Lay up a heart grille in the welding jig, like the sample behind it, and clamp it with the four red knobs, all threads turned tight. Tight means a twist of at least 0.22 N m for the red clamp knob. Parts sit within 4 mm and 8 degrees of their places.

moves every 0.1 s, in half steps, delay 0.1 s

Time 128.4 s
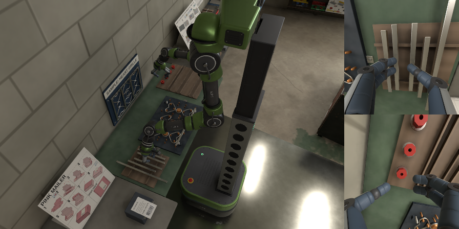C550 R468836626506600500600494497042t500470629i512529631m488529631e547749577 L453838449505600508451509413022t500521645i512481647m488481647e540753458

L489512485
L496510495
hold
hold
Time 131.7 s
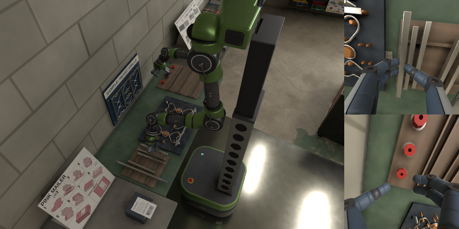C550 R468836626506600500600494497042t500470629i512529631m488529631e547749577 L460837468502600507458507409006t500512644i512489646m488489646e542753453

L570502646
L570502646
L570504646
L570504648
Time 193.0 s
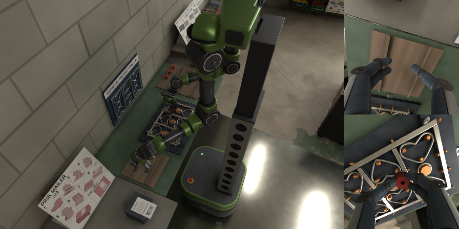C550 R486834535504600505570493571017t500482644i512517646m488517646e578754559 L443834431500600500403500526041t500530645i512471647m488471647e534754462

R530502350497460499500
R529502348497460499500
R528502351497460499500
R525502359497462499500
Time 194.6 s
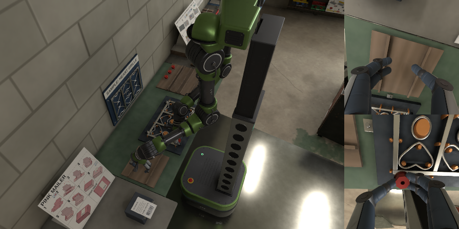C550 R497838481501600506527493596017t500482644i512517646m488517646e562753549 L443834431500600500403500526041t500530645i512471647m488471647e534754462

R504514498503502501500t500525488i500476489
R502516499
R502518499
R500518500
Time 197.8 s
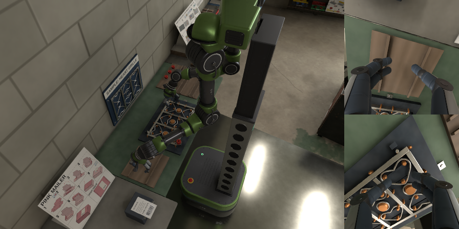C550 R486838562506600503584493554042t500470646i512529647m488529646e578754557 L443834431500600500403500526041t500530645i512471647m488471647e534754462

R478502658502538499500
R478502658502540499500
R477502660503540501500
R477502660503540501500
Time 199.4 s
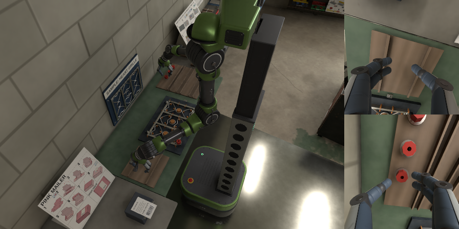C550 R475841640506600499599494489042t500470646i512529647m488529646e545746585 L443834431500600500403500526041t500530645i512471647m488471647e534754462

R502508499500496500500
R502516499500494500500
R502522499500492500500
R502524499501494502500
R502524499
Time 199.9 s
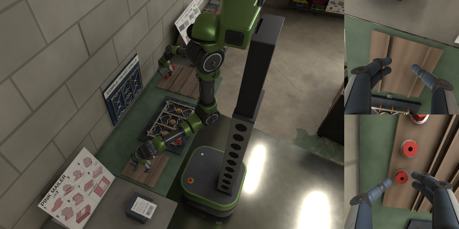C550 R475843640506600499599494492042t500470646i512529647m488529646e544745586 L443834431500600500403500526041t500530645i512471647m488471647e534754462

R504520498500498500500t500504500i500496500m500496500
R502514499t500505500i500495500
Rt500505500i500495500m500496500
R500506500t500505500i500495500m500496500
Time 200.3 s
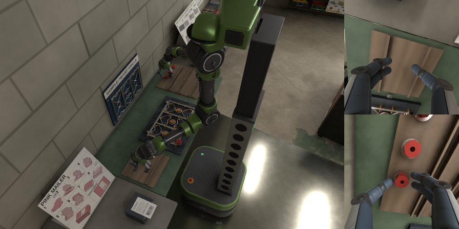C550 R476846640506600499600494494037t500472646i512526647m488527646e542744588 L443834431500600500403500526041t500530645i512471647m488471647e534754462

Rt500505500i500495500m500496500
Rt500505500i500495500m500496500
Rt500505500i500495500m500496500
Rt500505500i500495500m500496500
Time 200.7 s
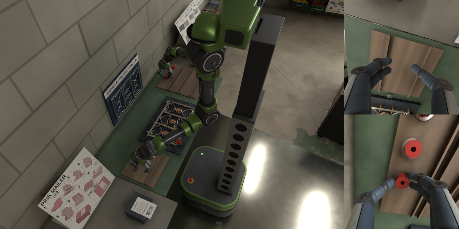C550 R475847640506600499600494494026t500478645i512521647m488523646e541744589 L443834431500600500403500526041t500530645i512471647m488471647e534754462

Rt500500499i500499500m500496501
Rt500499500m500496501
Rt500507498i500494498m500497499
Rt500519493i500486495m500490496
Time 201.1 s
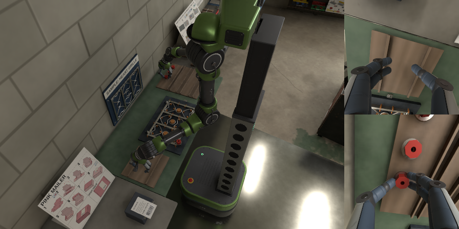C550 R475847640506600499600494494023t500479645i512519647m488519647e541744589 L443834431500600500403500526041t500530645i512471647m488471647e534754462

Rt500523490i500483494m500486494
hold
R502500499t500519492i500482493m500485494
R502492499
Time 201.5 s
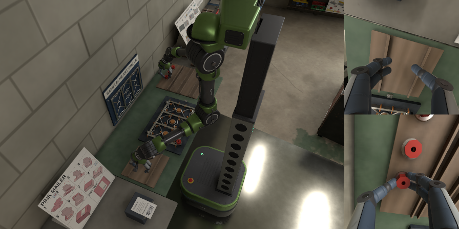C550 R476847640506600499600494494018t500483644i512519647m488519647e541744589 L443834431500600500403500526041t500530645i512471647m488471647e534754462

R501482497m500484494
R498464486501498502500
R495450469501496502500
R488446441500492500500
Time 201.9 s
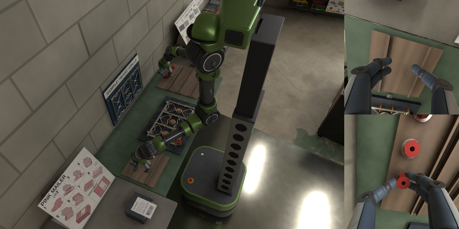C550 R475844640506600499600494494018t500483644i512518647m488519646e544745587 L443834431500600500403500526041t500530645i512471647m488471647e534754462

R483454415500488500500t500520491i500481492m500483493
R478470385500484500500t500522490i500479491m500481492
R472486363500480500500t500525488i500477490m500479491
R471496351500478500500t500526487i500476490m500478490
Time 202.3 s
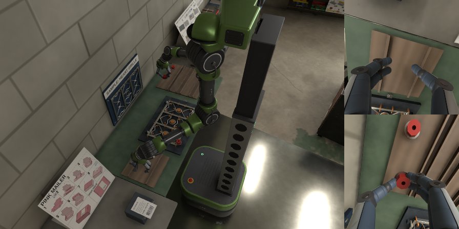C550 R472836627506600500600494500018t500483644i512518646m488519646e550750576 L443834431500600500403500526041t500530645i512471647m488471647e534754462

R469500347498478501500
R469502347498478501500
R469502347498478501500
R467502348498478501500
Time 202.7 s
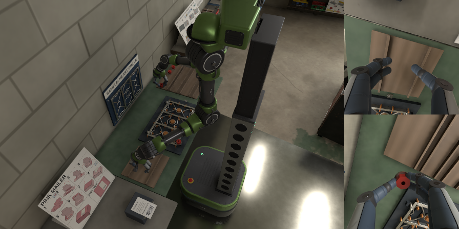C550 R467835600506600501599494514017t500483644i512518646m488518646e555752566 L443834431500600500403500526041t500530645i512471647m488471647e534754462

R469502347498478501500
R466500346498476501500
R467500348500474500500
R467500348498474501500
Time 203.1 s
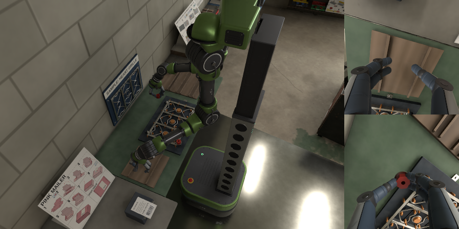C550 R461835574506600502596494527017t500483644i512517646m488518646e556753561 L443834431500600500403500526041t500530645i512471647m488471647e534754462

R469502347498474501500
R469502347498474501500
R466500346498476501500
R469500347497480499500
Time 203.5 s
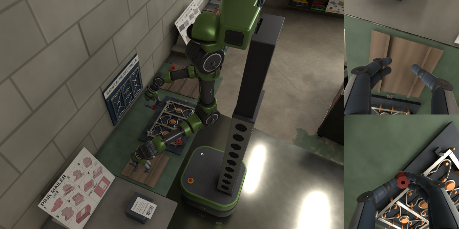C550 R455835547505600503591494542017t500483644i512517646m488518646e550752557 L443834431500600500403500526041t500530645i512471647m488471647e534754462

R468500350498482501500
R470500358498484501500
R473502369498486501500
R480504395498490501500
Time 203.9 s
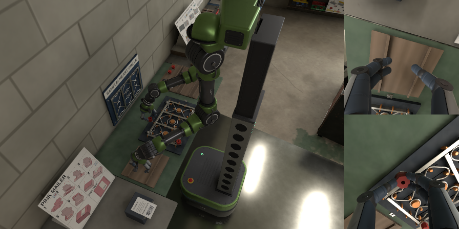C550 R449835520505600504585494552017t500483644i512517646m488518646e539748549 L443834431500600500403500526041t500530645i512471647m488471647e534754462

R486510423500492500500
R493516457
R498518481
R500514496t500523489i500479491m500480491
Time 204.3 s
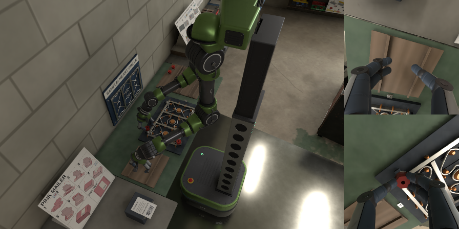C550 R446837505505600504582494557017t500483644i512517646m488518646e530743542 L443834431500600500403500526041t500530645i512471647m488471647e534754462

R502508499498500501500t500518493i500483494m500484494
hold
Rt500518493
hold
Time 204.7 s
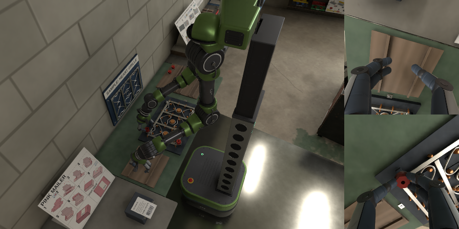C550 R446838504505600504582494557018t500483645i512517646m488518646e529742541 L443834431500600500403500526041t500530645i512471647m488471647e534754462

hold
R503502501501500502500
R502504499504500505500
R502508499
R502512499
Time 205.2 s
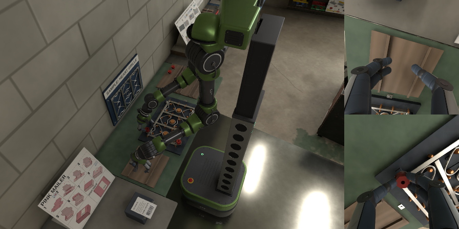C550 R446839504503600505582494557018t500483645i512517647m488518646e529742541 L443834431500600500403500526041t500530645i512471647m488471647e534754462

R501514502501500502500
R503514501
R500512500
R502512499
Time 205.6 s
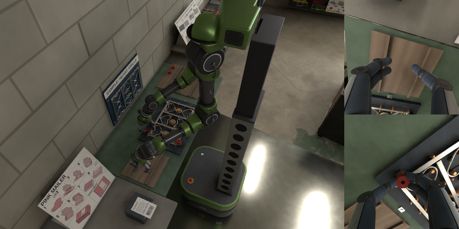C550 R446841504503600505582495557018t500483645i512517647m488518646e529742540 L443834431500600500403500526041t500530645i512471647m488471647e534754462

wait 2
Rt500521491i500481492m500482492
Rt500523489i500479491m500480491
Rt500526488i500477490m500478490
Rt500520492i500482493m500483493
Rt500507498i500494498m500494498
R501502502t500499500i500501500m500501500
R501500502t500498500i500502500m500502500
R503498501t500496500i500503500m500503500
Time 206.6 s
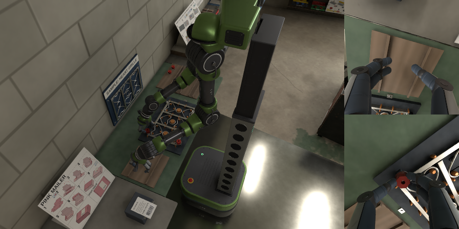C550 R446841504502600505582495557019t500482645i512519647m488519646e528741540 L443834431500600500403500526041t500530645i512471647m488471647e534754462

R503492501t500496500i500504500m500504500
R503486501t500495500i500505500m500504500
R503482505500502500500t500491500i500508499m500508500
R504486514i500507500m500505501
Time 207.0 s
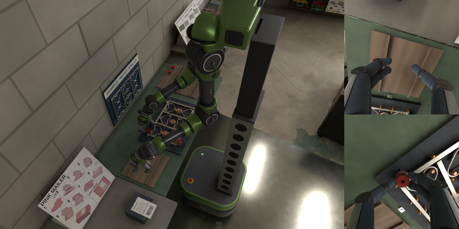C550 R446840504502600505582495557028t500478645i512523647m488524646e529742540 L443834431500600500403500526041t500530645i512471647m488471647e534754462

R509492533500504500500i500504500
R514498555500504500500m500501500
R522500587500508500500
R529502615500512500500
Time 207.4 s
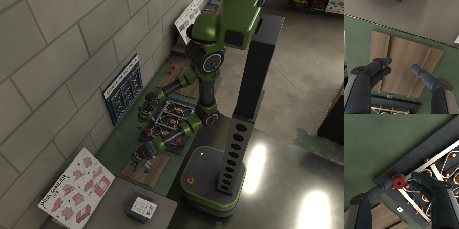C550 R447838509503600505583495555041t500470645i512529647m488529647e533745544 L443834431500600500403500526041t500530645i512471647m488471647e534754462

R535502634500514500500
R537502643500516500500t500500501
R537502648500518500500
R537502648499520498500
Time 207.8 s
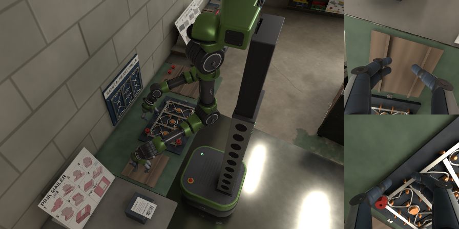C550 R452838531503600505587495549041t500470645i512529647m488529646e545750553 L443834431500600500403500526041t500530645i512471647m488471647e534754462

R537502646499522498500
R537502646502524499500
R537502648502526499500
R537502648502528499500
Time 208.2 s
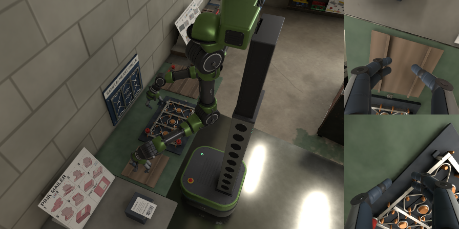C550 R459838557504600503593495537041t500470646i512529647m488529646e554752559 L443834431500600500403500526041t500530645i512471647m488471647e534754462

R537502648500526500500
R536502649500524500500
R537502648502522499500
R537502648502522499500
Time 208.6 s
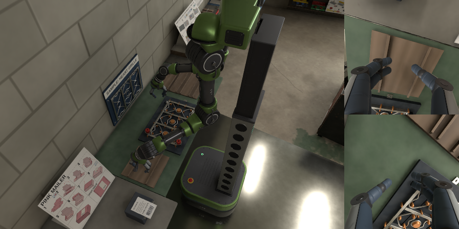C550 R465838583505600502597495522041t500470646i512529647m488529646e558753563 L443834431500600500403500526041t500530645i512471647m488471647e534754462

R537502646501520497500
R535502647499520498500
R535502647500520500500
R536502649502522499500
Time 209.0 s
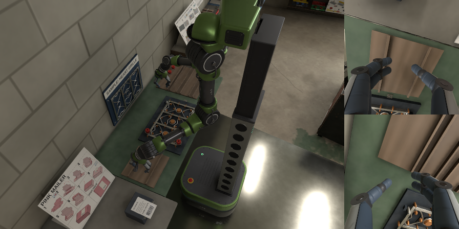C550 R471838608506600501599494509041t500470646i512529647m488529646e555752568 L443834431500600500403500526041t500530645i512471647m488471647e534754462

R537502648502522499500
R537500646502520499500
R534500636500520500500
R530500623500518500500
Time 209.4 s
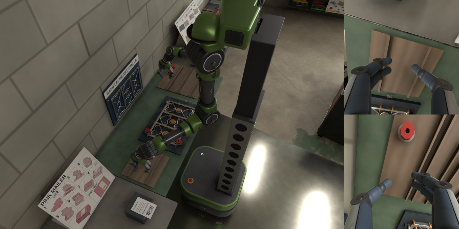C550 R477838634506600500600494496041t500470646i512529647m488529646e550749579 L443834431500600500403500526041t500530645i512471647m488471647e534754462

R525502597500514500500
R519506570502510499500
R511512539
R506514517
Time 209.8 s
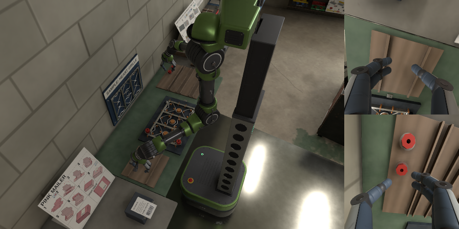C550 R482839653505600499599494487041t500470646i512529647m488529646e545744592 L443834431500600500403500526041t500530645i512471647m488471647e534754462

R504512505
R503506501500500500500
R502504499
hold
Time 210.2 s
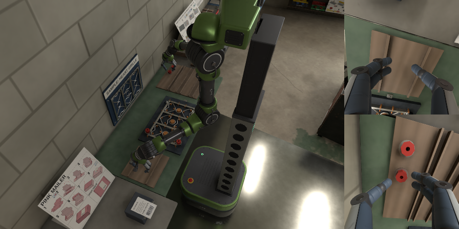C550 R483840655506600499599494486041t500470646i512529647m488529646e544742594 L443834431500600500403500526041t500530645i512471647m488471647e534754462

hold
R499508498500496500500
R499514498500492500500
R499522498500490500500
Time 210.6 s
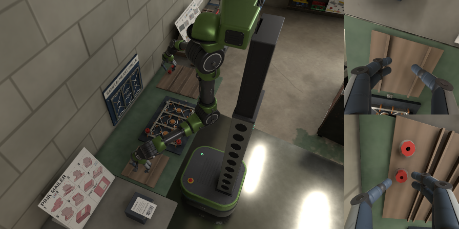C550 R483841655506600499599494487041t500470646i512529647m488529646e544742595 L443834431500600500403500526041t500530645i512471647m488471647e534754462

R500524500500490500500
R500524500
R501520502t500505500i500496500m500496500
R502514499t500506500i500495500
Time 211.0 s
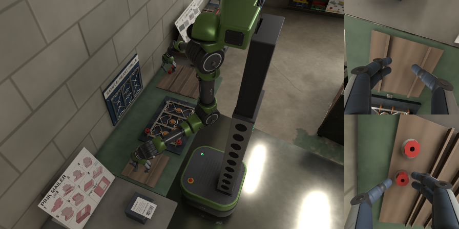C550 R482845655506600499600494493041t500470646i512528647m488529646e540739599 L443834431500600500403500526041t500530645i512471647m488471647e534754462

R502510499t500506500i500495500m500495500
Rt500506500i500495500m500496500
Rt500506500i500495500m500496500
Rt500506500i500495500m500496500
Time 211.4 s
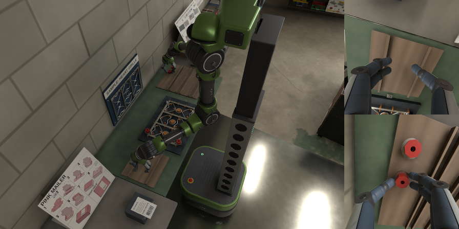C550 R482847655506600499600494493028t500478646i512523647m488523646e539737601 L443834431500600500403500526041t500530645i512471647m488471647e534754462

Rt500506500i500495500m500496500
Rt500501500i500499500m500496501
Rt500500499m500496500
Rt500512495i500491497m500493498
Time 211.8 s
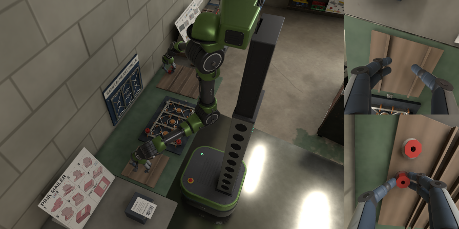C550 R482847655506600499600494493023t500481646i512521647m488520647e539737601 L443834431500600500403500526041t500530645i512471647m488471647e534754462

Rt500523489i500483493m500486494
Rt500523490i500483494m500486494
Ri500483494m500485494
Rt500520492
